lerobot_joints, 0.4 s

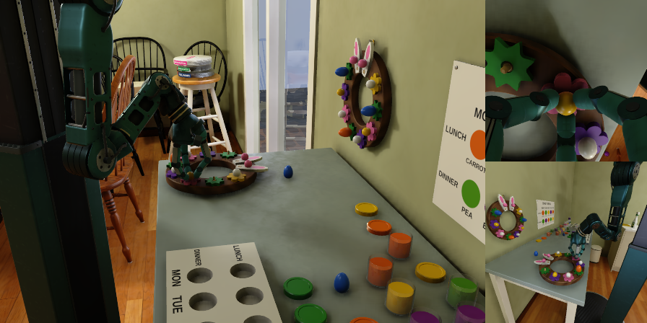R joints -83 -17 137 -38 -101 -124, 169 196 51, 0 0 -100, -97 -24 0, 15, tips 0 -16 151, 14 8 151, -12 7 152. Torso joints 735. Base. Camera 713 -780 521, -35 86 -37, 93 36 -2
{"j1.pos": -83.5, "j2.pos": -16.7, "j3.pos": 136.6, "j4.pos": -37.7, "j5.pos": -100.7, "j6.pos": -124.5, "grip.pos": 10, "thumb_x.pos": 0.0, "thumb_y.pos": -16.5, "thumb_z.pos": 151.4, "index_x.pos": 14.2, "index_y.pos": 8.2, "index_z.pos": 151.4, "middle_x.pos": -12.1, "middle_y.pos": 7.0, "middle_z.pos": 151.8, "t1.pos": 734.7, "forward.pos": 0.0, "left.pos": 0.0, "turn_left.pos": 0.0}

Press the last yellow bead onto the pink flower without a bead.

{"j1.pos": -83.2, "j2.pos": -15.7, "j3.pos": 138.2, "j4.pos": -38.0, "j5.pos": -102.6, "j6.pos": -126.3, "grip.pos": 14, "thumb_x.pos": 0.0, "thumb_y.pos": -19.7, "thumb_z.pos": 151.1, "index_x.pos": 17.0, "index_y.pos": 10.0, "index_z.pos": 151.4, "middle_x.pos": -15.0, "middle_y.pos": 8.8, "middle_z.pos": 151.8, "t1.pos": 734.9, "forward.pos": -0.1, "left.pos": 0.0, "turn_left.pos": 0.0}
